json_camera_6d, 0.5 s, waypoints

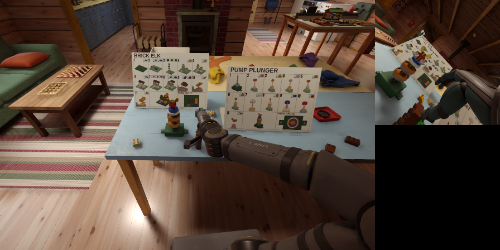R 47 -3 638, -5 28 96, -8 -96 27, 60, tips 13 3 105, 20 75 106, 5 76 106. Base. Head -5 42. Camera 1344, 0 -74 -67
{"arm": {"position": [0.047, -0.003, 0.638], "rotation": [-0.995, 0.067, -0.069, -0.083, -0.959, 0.271], "gripper": 0.060, "thumb": [0.013, 0.003, 0.105], "index": [0.020, 0.075, 0.106], "middle": [0.005, 0.076, 0.106]}, "base": [0.000, 0.000, 0.000], "head": [-0.089, 0.734]}

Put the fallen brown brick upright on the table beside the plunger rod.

{"arm": {"position": [0.004, 0.016, 0.650], "rotation": [-0.837, 0.331, 0.436, -0.092, -0.870, 0.484], "gripper": 0.060, "thumb": [0.013, 0.003, 0.105], "index": [0.020, 0.075, 0.105], "middle": [0.005, 0.076, 0.106]}, "base": [0.000, 0.000, 0.000], "head": [-0.088, 0.736]}
